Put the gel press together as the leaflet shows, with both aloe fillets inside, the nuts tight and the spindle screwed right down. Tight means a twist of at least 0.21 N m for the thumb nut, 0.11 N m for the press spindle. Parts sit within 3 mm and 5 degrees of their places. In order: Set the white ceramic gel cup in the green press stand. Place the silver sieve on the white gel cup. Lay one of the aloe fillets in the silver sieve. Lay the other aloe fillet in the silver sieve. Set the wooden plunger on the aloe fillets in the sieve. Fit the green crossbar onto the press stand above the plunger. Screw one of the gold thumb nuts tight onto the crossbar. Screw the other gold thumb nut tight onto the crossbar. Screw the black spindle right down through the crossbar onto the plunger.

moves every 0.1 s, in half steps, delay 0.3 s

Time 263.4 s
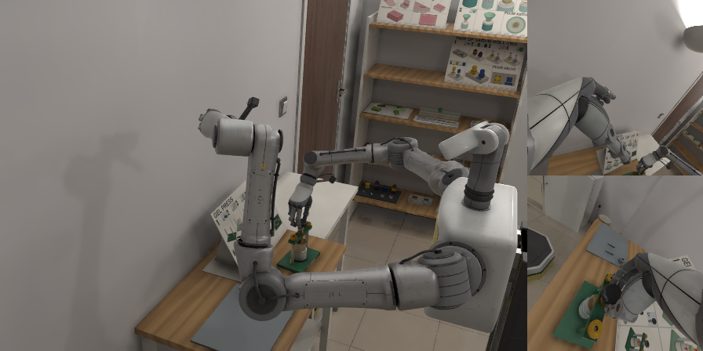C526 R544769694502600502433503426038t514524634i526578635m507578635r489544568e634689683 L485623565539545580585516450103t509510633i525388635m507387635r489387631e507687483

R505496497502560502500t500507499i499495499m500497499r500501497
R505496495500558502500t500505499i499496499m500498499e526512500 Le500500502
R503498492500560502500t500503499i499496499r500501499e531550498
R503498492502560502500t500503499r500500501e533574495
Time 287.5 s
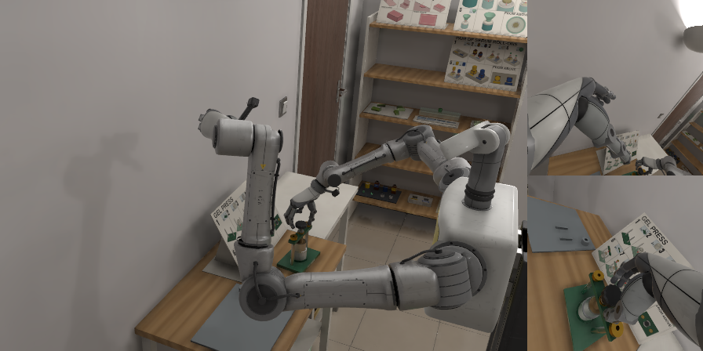C526 R544771694500600500402500479053t513516634i526585635m507586635r489544571e645680684 L485623565539545580585516450103t509510633i525388635m507387635r489387631e507688483

R505498497t500503500i500498500m500497500
Rt501505500i500495500m500495500
R503496496500502500500t501505500m500495500
R502498498500506500500t501505500i500495500m500495500
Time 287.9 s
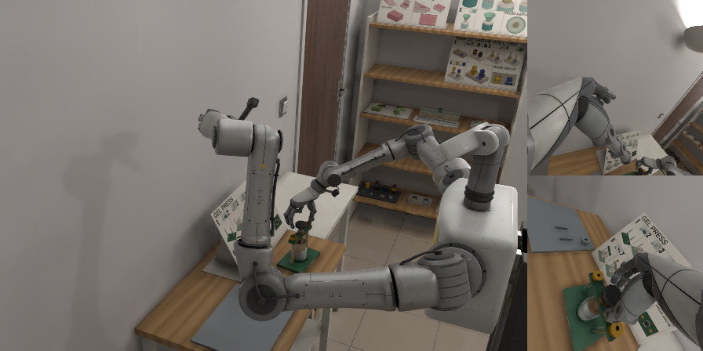C526 R544771694500600500402500479053t513516634i526585635m507585635r489544571e645680684 L485623565539545580585516450103t509510633i525388635m507387635r489387631e506688483

R502498498500524500500i500498500m500498500
R503498496500544500500t501516497i499493499m499493498r500500498e520524499
R501498494500556500500t502527493i498486497m499487496r500500497e533554496
R501500494500566500500t502527493r500500497e533580493
